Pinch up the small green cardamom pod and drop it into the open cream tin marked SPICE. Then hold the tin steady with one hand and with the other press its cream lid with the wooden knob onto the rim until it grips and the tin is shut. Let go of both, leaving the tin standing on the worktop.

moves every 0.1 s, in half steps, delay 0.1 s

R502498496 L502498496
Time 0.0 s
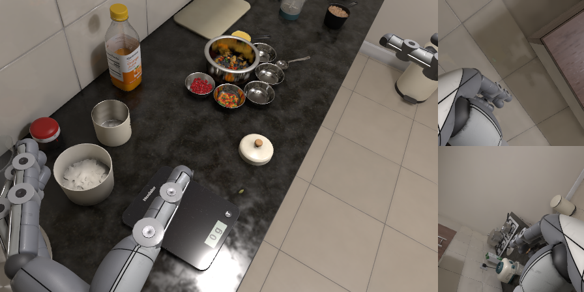C555 R571558336454499589587521545103t509490633i525612635m507613635r489613631e636514307 L484561283508497600600495492104t509510633i525388635m507387635r489387631e452565167

R500500497
R500506500497498502500
R498518501489498506500e503506508
R495530504480496510500e507510512
R491544504472494513500e511514519 L502498499
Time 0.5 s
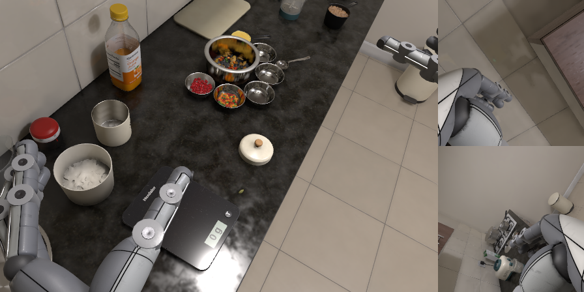C555 R571560336453502589586524545103t509490633i525612635m507613635r489613631e636515308 L484561283508497600600495492104t509510633i525388635m507387635r489387631e452565167

R487558502466492518500e513520525
R480568497458492524500e517526530
R474578489449490528500e520532537
R469584478441490534500e524540542
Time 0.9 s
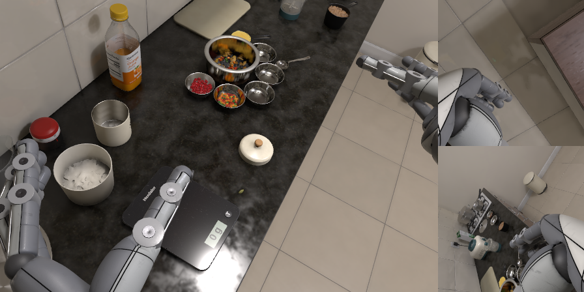C555 R567572337448516584579545540103t509490633i525612635m507613635r489613631e639519312 L484561283508497600600495492104t509510633i525388635m507387635r489387631e452565167

R461586464434492539500e525546547
R450584450426496545500e523556551
R440576432418498551500e523562555
R430558420412502555500e523570558
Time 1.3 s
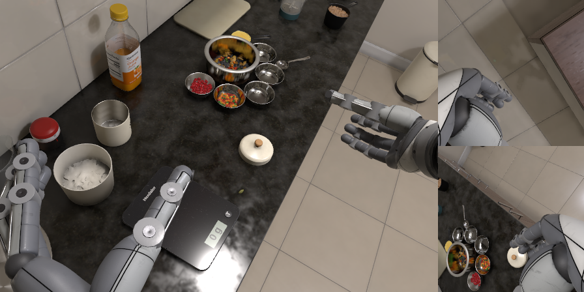C555 R559592329437536569560578514103t509490633i525612635m506613635r489613631e643527321 L484561283508497600600495492104t509510633i525388635m507387635r489387631e452565167

R422536408407506559500e521578562
R416510403399512562500e515588564
R411480407394516561500e510592564
R409450421388520561500e505600564
